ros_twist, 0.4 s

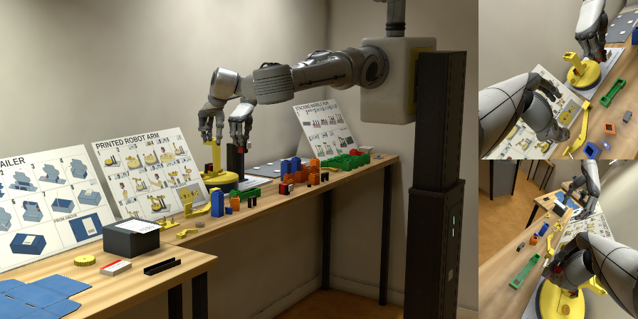R 576 154 205, 0 0 -100, 1 100 0, 14, tips 16 35 134, 25 65 136, 7 65 135, -11 46 61. L 534 384 252, 0 0 -100, -91 42 0, 68, tips 12 -9 134, 26 -93 135, 7 -93 136, -11 -43 71. Base. Camera -759 2057 604, 57 -80 -20, -82 -58 0

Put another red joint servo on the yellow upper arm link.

right_twist: {linear: {x: 0.188, y: 0.048, z: 0.156}, angular: {x: 0.00, y: 0.00, z: 0.00}}
right_gripper: {position: 0.000}
right_thumb: {thumb_x: 0.000, thumb_y: 0.000, thumb_z: 0.000}
right_index: {index_x: 0.000, index_y: 0.000, index_z: 0.000}
right_middle: {middle_x: 0.000, middle_y: 0.000, middle_z: 0.000}
right_ring: {ring_x: 0.000, ring_y: 0.000, ring_z: 0.000}
left_twist: {linear: {x: 0.000, y: 0.000, z: 0.000}, angular: {x: 0.00, y: 0.00, z: 0.00}}
left_gripper: {position: 0.068}
left_thumb: {thumb_x: 0.000, thumb_y: 0.000, thumb_z: 0.000}
left_index: {index_x: 0.000, index_y: 0.000, index_z: 0.000}
left_middle: {middle_x: 0.000, middle_y: 0.000, middle_z: 0.000}
left_ring: {ring_x: 0.000, ring_y: 0.000, ring_z: 0.000}
cmd_vel: {linear: {x: 0.000, y: 0.000}, angular: {z: 0.000}}
